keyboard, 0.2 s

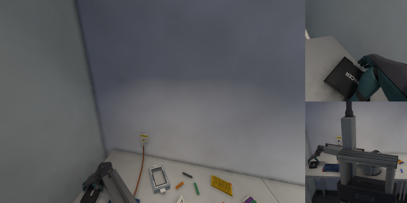R -423 839 472, 0 100 0, -100 0 5, 93, tips 15 -17 118, 21 110 115, 4 112 119, -13 113 115, -28 107 95. Base. Camera 877, 0 34 94, 100 0 0

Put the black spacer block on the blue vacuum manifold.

> a1 f10 w1 thumb 0 7 3 index 0 -7 4 middle 0 -7 3 ring 0 -7 3 little 0 -2 1
